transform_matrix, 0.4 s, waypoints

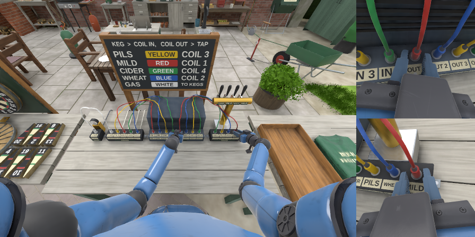R 625 -438 87, 77 21 -60, 26 -97 -1, 29. L 626 -7 87, 77 -21 -60, -26 -97 0, 29. Base. Head 0 50. Camera 109 -1 877, 64 0 -77, 0 -100 0
right matrix: 0.581 0.258 0.772 0.625 0.149 -0.966 0.210 -0.438 0.800 -0.007 -0.600 0.087; gripper: 0.029
left matrix: 0.584 -0.259 0.769 0.626 -0.156 -0.966 -0.206 -0.007 0.796 0.000 -0.605 0.087; gripper: 0.029
base: 0.000 0.000 0.000
head: -0.001 0.880

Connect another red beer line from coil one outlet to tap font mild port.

right matrix: 0.581 0.257 0.772 0.556 0.148 -0.966 0.211 -0.456 0.801 -0.009 -0.599 0.121
left matrix: 0.583 -0.259 0.770 0.557 -0.156 -0.966 -0.206 0.012 0.798 0.000 -0.603 0.121
head: 0.000 0.880
